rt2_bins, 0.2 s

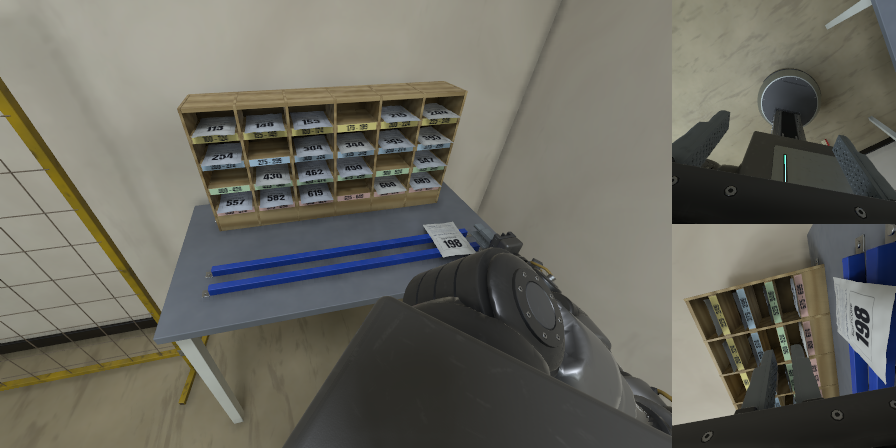R 90 -785 898, 71 -70 -1, -1 1 -100, 17. L 299 120 1289, 0 0 -100, 0 -100 0, 110. Base. Head -57 39. Camera 97 -71 1401, 43 -65 -63, -83 -55 0

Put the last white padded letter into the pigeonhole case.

0 122 134 128 128 128 128 216 128 128 128 128 128 128 0 128 128 128 128 128
